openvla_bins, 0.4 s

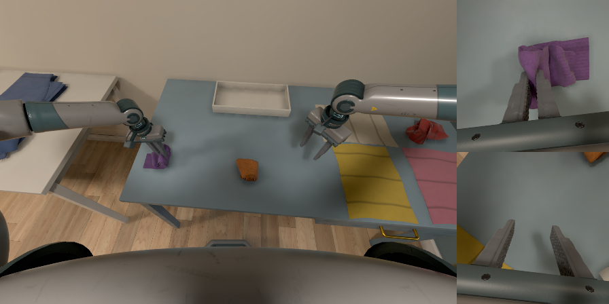R 312 -8 703, 0 52 85, -54 -72 44, 60. L -292 7 819, 13 53 84, -99 5 12, 11. Base. Head 0 58. Camera 1581, 0 -53 -85

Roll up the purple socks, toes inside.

128 128 128 128 128 128 120 127 128 128 128 129 128 11 128 128 128 128 128
